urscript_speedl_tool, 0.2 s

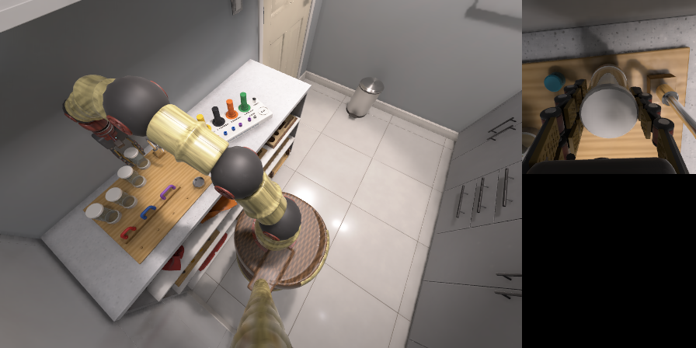R -572 706 445, 0 100 0, 61 0 79, 55. Base. Camera 795, 1 89 45, 100 -1 0

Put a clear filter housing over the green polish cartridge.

speedl(in_tool([0.002, -0.001, -0.047, 0.00, 0.00, 0.00]), a=5)
rq_move(162)
set_base([0.000, 0.000, 0.00])
